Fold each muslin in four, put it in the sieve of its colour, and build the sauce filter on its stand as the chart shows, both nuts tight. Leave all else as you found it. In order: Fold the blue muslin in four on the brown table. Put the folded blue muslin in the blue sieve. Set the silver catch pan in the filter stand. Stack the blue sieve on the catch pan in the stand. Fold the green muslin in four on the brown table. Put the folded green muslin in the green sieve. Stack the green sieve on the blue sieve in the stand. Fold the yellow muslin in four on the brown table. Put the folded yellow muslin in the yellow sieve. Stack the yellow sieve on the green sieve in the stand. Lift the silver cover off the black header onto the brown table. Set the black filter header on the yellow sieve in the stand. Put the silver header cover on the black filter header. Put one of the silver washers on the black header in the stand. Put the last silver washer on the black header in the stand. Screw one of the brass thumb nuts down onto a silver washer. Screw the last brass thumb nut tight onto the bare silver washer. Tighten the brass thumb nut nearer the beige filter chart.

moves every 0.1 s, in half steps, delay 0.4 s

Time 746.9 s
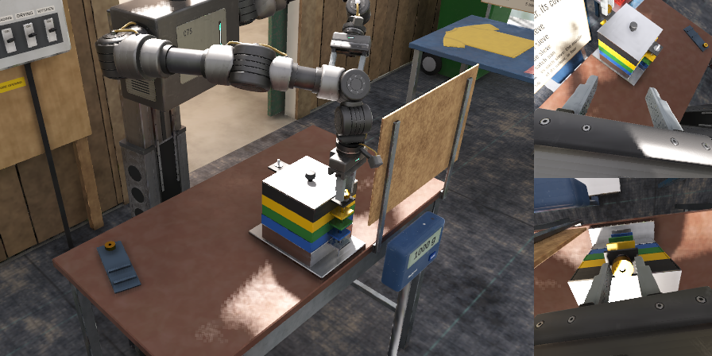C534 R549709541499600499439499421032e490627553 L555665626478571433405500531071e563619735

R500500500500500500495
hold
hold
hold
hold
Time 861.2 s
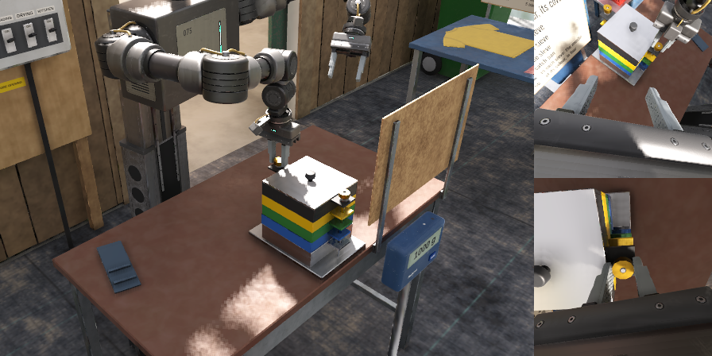C534 R507710581502600501419500559029e476624531 L555665626478571433405500532071e563619735

R500500500501536502500
R499500498503532501500
R499500498502524499500
R499500498500516500500
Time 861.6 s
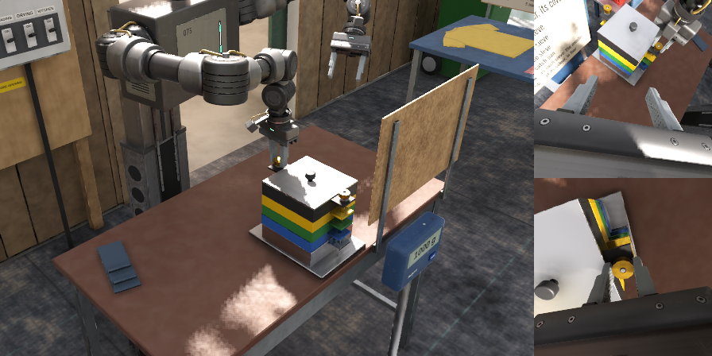C534 R508710581502600501434500575029e476625531 L555665626478571433405500532071e563619735

R500500500500514500500
R500500500500516500500
R500500500500522500500
R500500500501530502500
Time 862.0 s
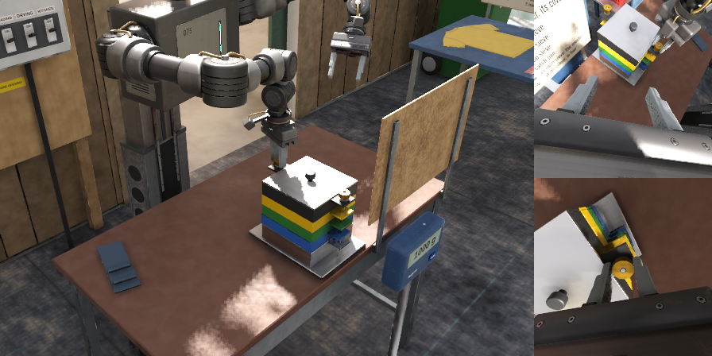C534 R507710581502600502449500586029e476626530 L555665626478571433405500532071e563619735

R500500500501530502500
R500500500500520500500
hold
R500500500500502500500
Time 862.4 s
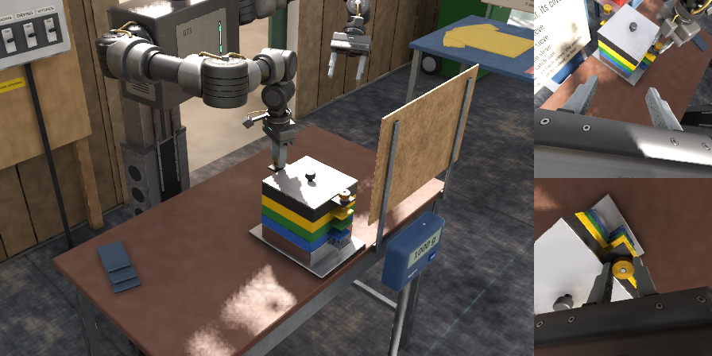C534 R507710581502600501460499591029e476626530 L555665626478571433405500532071e563619735

hold
hold
R500500500500516500500
R500500500501542502500
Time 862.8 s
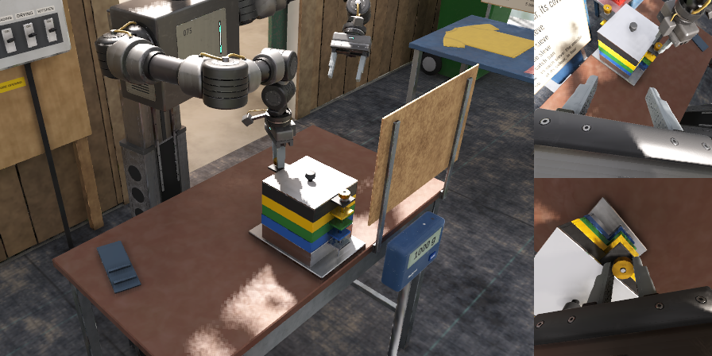C534 R507710581502600501471499596029e476627531 L555665626478571433405500532071e563619735

R499500498501562502500
R499500498501570502500
R500500500503564501500
R500500500503542501500
R500500500503518501500
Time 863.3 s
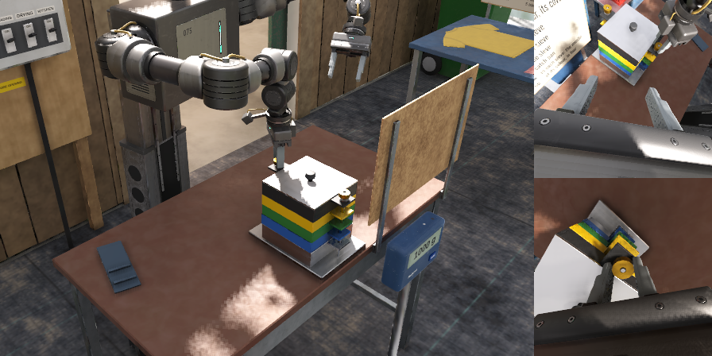C534 R508710581502600501487499599030e476627531 L555665626478571433405500532071e563619735

hold
hold
R500500500500500500516e499512496
hold
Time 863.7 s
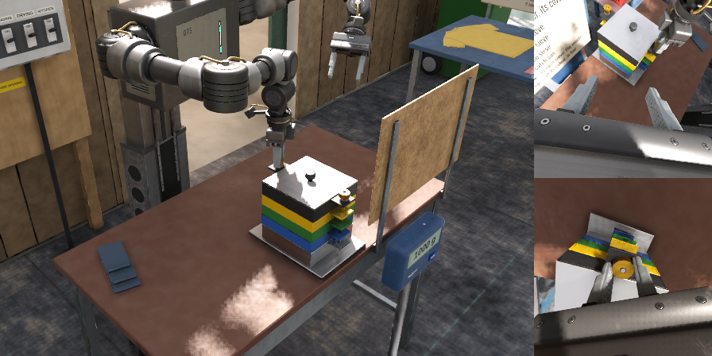C534 R507710581502600501522498598029e476629530 L555665626478571433405500532071e563619735

hold
hold
hold
hold
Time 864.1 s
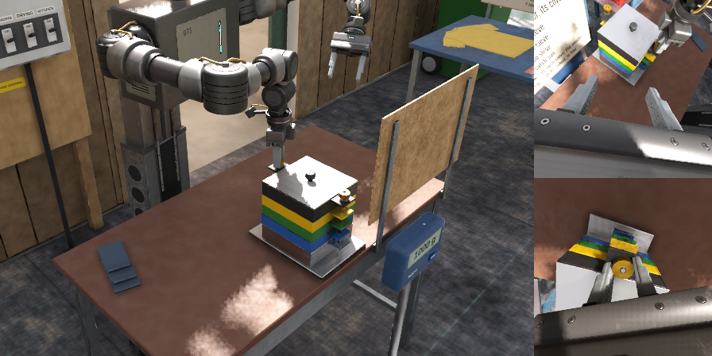C534 R507710581502600502522498597029e476630530 L555665626478571433405500532071e563619735

R499500498500500500460
R499500498500500500460
R500500500500500500460
R499500498500500500471
hold
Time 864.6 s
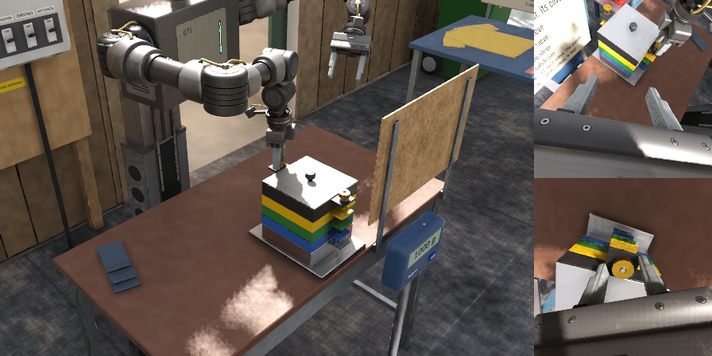C534 R508710581502600502522498597045e476630530 L555665626478571433405500532071e563619735

R500500500500504500500
R500500500500508500500e500484500
R500500500500512500500e501482502
R499500498500514500500e501482504
R500500500500514500500e500484500
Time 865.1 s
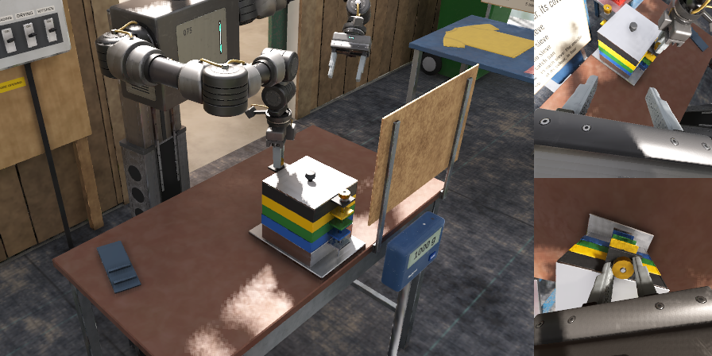C534 R508710581502600502523498597029e476631530 L555665626478571433405500532071e563619735

R499500498500516500500
R500500500500516500500e500484500
R499500498500516500500
R500500500500512500500e501482504
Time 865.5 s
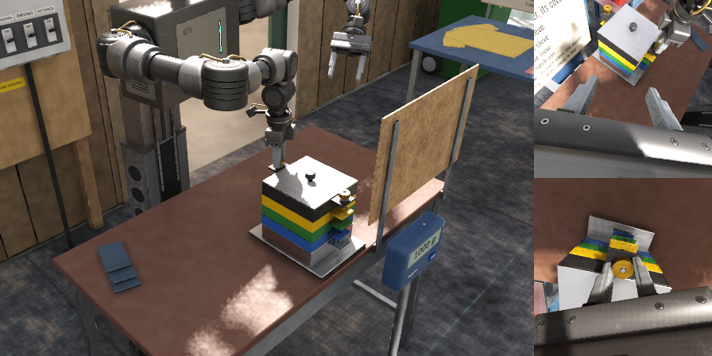C534 R508710581502600501529498596029e476628531 L555665626478571433405500532071e563619735

R500500500501508502500
R500500500501508502500
hold
R499500498502506499500e498494501
